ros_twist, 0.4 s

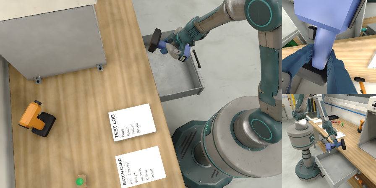R 538 -173 326, 42 11 -90, -26 97 0, 40. Camera 344 411 1332, 16 -31 -94, -86 -52 2

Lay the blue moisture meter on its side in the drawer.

twist: {linear: {x: 0.012, y: -0.194, z: -0.104}, angular: {x: -0.45, y: -0.01, z: 0.69}}
gripper: {position: 0.001}
